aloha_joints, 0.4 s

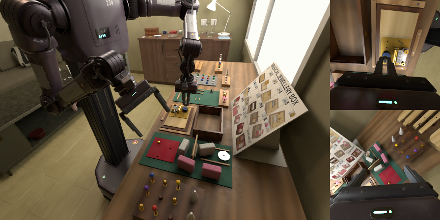R joints -16 5 -9 138 9 -88 29, 440 -182 230, 56 7 -82, -36 -88 -32, 110. L joints 84 40 -114 105 -64 -11 -105, 410 166 80, 0 0 -100, -98 -19 0, 11. Torso joints 782. Base. Camera 674 -489 550, -42 69 -59, 87 49 -5
[1.472, 0.694, -1.994, 1.832, -1.119, -0.199, -1.840, 0.10, -0.273, 0.080, -0.161, 2.415, 0.156, -1.529, 0.503, 1.00, 0.782, 0.000, 0.000, 0.000]

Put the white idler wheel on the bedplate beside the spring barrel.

[1.433, 0.611, -1.984, 1.784, -1.110, -0.215, -1.803, 0.07, -0.274, 0.078, -0.161, 2.416, 0.156, -1.529, 0.502, 1.00, 0.782, 0.000, 0.000, 0.000]
